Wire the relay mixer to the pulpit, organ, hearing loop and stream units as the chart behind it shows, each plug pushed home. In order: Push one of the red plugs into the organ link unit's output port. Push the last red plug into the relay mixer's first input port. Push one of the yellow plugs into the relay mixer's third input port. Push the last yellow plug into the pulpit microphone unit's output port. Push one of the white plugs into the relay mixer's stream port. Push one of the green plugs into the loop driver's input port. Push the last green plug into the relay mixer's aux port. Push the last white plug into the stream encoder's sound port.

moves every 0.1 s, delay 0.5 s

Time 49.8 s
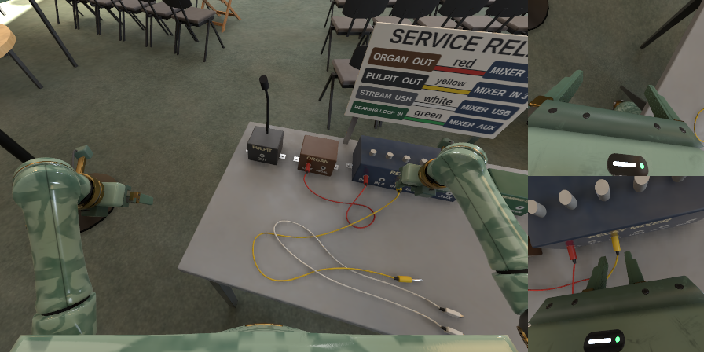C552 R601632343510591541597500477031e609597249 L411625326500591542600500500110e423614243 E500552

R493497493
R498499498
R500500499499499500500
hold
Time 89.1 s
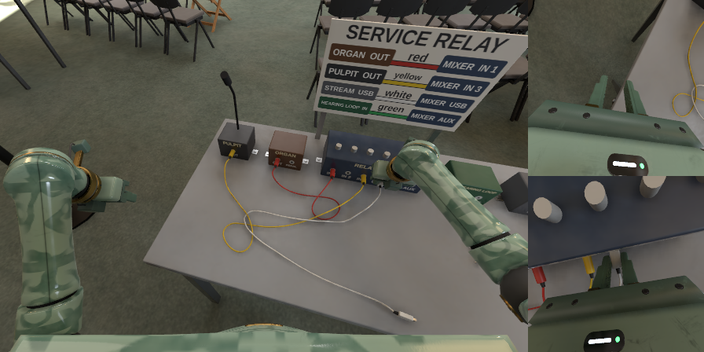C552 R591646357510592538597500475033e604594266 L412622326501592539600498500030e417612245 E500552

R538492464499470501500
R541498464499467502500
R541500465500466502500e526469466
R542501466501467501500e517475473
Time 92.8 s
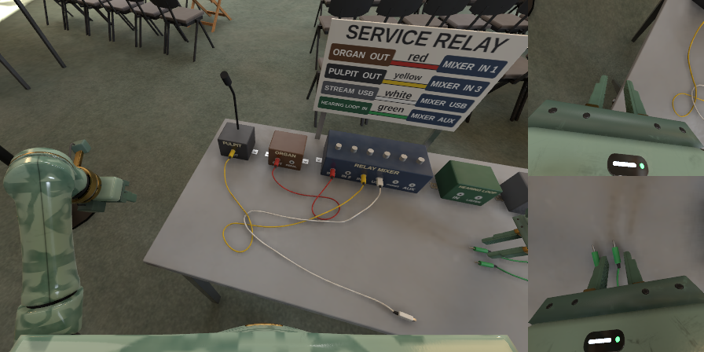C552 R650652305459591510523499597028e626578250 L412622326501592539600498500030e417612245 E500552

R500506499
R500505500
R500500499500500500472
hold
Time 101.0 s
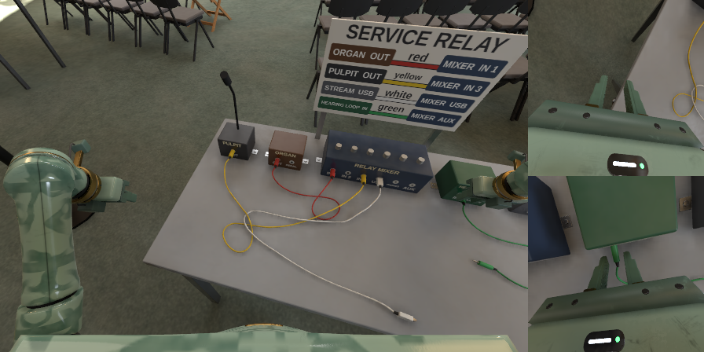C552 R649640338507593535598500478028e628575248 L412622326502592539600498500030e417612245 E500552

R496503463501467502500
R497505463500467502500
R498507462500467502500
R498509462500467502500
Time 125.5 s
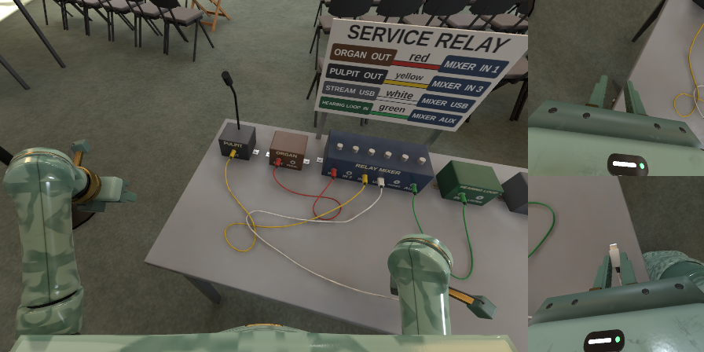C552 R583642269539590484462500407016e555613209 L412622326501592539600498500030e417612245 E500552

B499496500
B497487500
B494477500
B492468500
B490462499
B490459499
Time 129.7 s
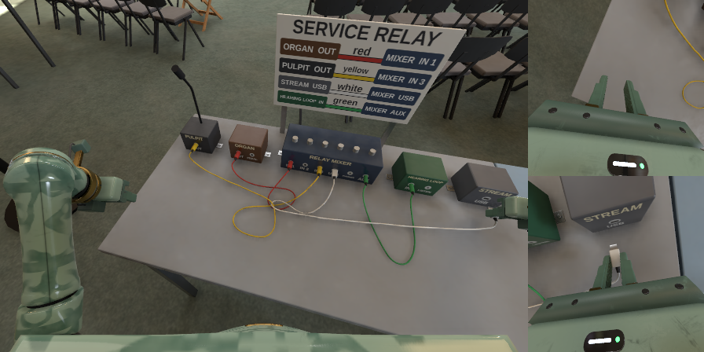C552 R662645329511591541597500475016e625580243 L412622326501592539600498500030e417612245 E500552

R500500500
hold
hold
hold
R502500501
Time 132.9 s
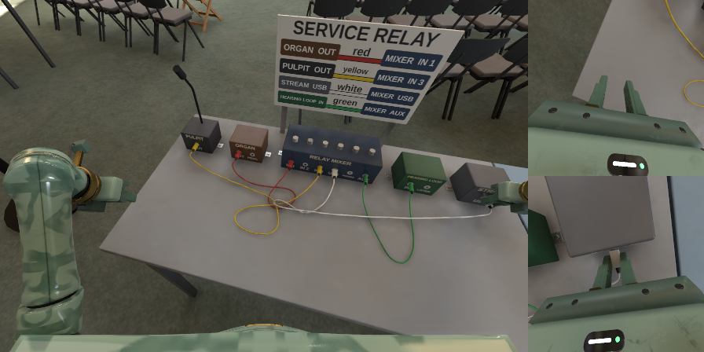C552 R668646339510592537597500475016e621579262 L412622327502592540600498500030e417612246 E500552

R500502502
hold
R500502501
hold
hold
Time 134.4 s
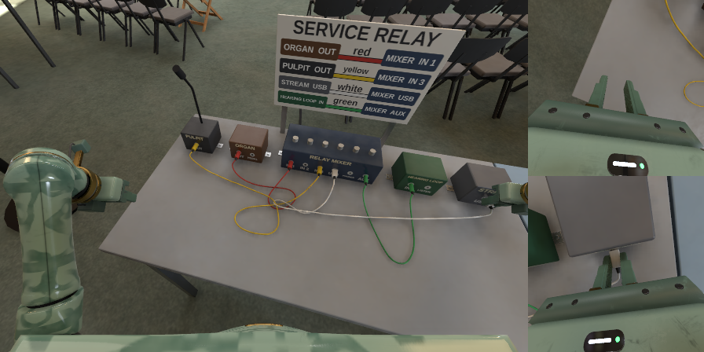C552 R668646339509592538597500476016e621579262 L412622327502592540600498500030e418612246 E500552

R501503501500500500500 B500500500
R501502500
hold
hold
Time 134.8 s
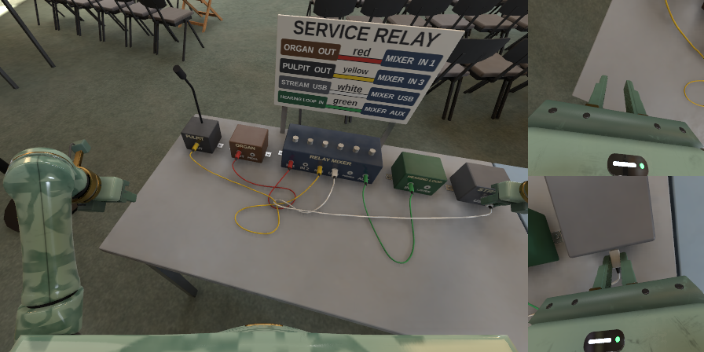C552 R668646340509593536597500476016e620578266 L412622327502592540600498500030e418612247 E500552

hold
hold
R500502499
hold
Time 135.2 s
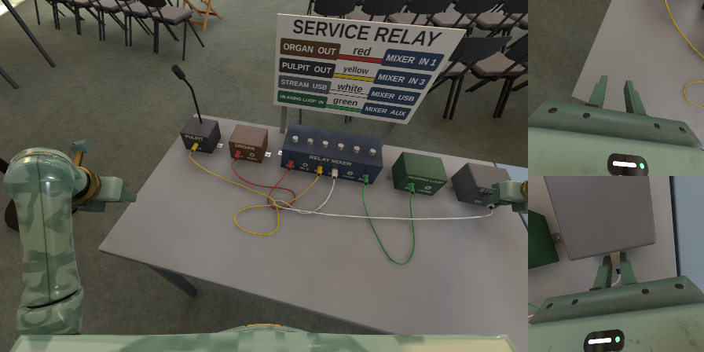C552 R668646339509593536597500476016e620578264 L412622327502592539600498500030e417612246 E500552

R500502498
hold
hold
R500501498499500500517
R500499498
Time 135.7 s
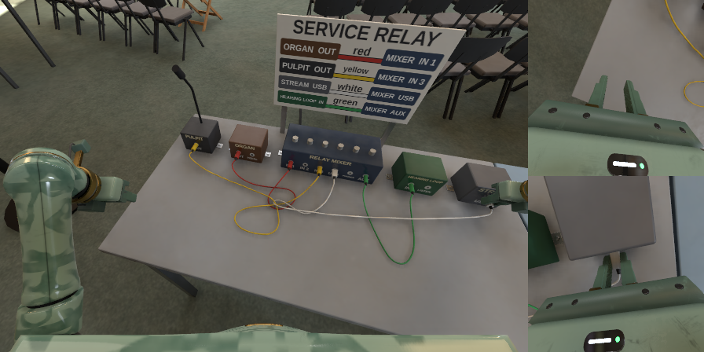C552 R668646339509593536597500476016e620578263 L412622326502592539600498500030e417612245 E500552

R500492494
R498481490
R496471484
R494466477
R491469469
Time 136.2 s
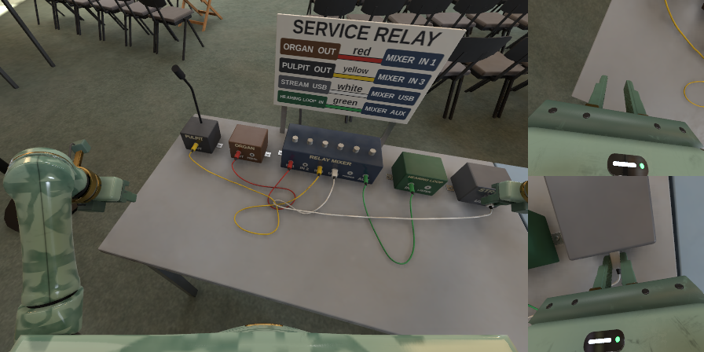C552 R668646339509593536597500476030e620579263 L412622326501592539600498500030e417612245 E500552

R488475464
R488481464
R489487469
R493492477
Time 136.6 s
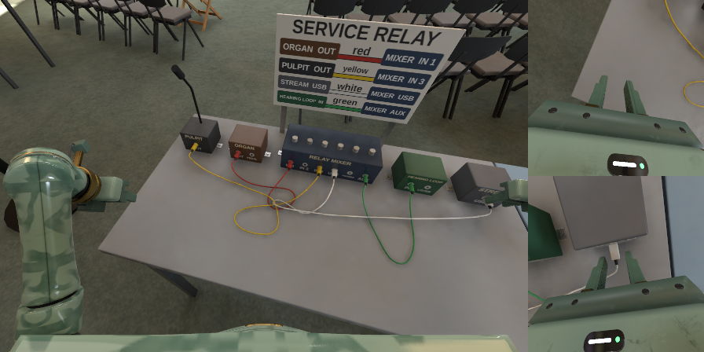C552 R667637333509593536597500476033e627576249 L412622326502592539600498500030e417612245 E500552

R496494484
R498497491
hold
hold
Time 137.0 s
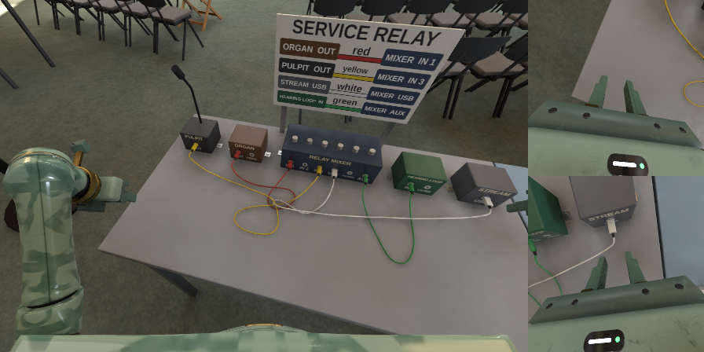C552 R662627318509593536597500476033e632569230 L412622327502592539600498500030e417612245 E500552

hold
hold
hold
hold
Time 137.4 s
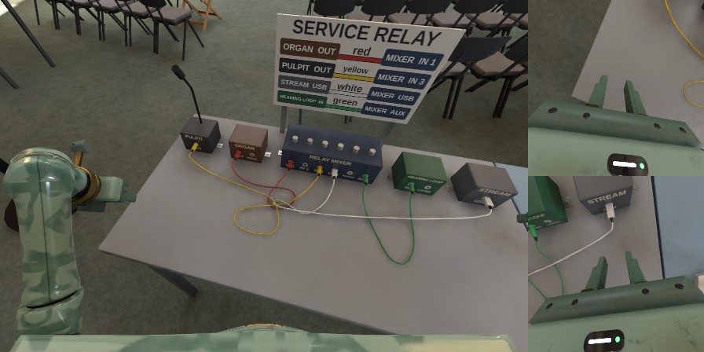C552 R661625312509593536597500476033e632569225 L412622326501592539600498500030e417612245 E500552

hold
hold
hold
hold
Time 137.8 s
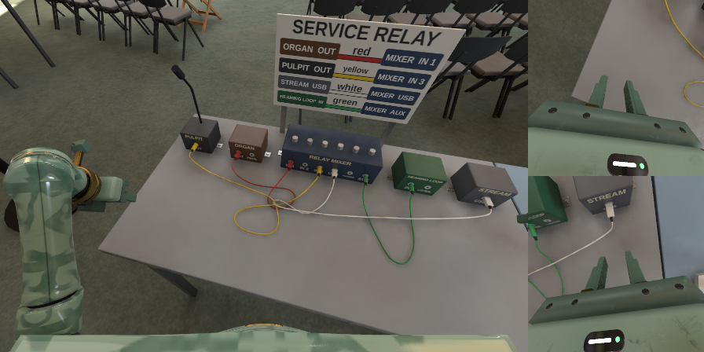C552 R661625312509593536597500476033e632569225 L412622326501592539600498500030e417612245 E500552

hold
hold
hold
hold
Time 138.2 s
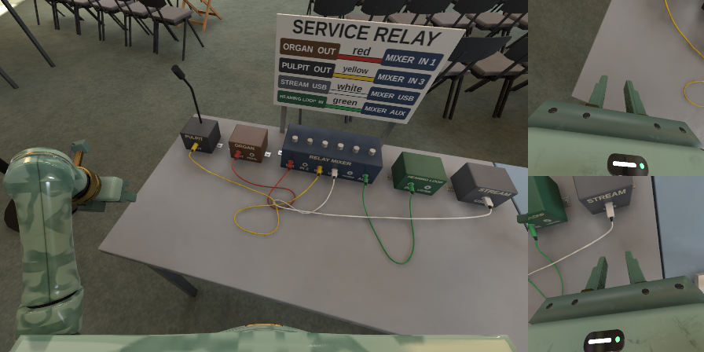C552 R661625312509593536597500476033e632569225 L412622326501592539600498500030e417612245 E500552

done
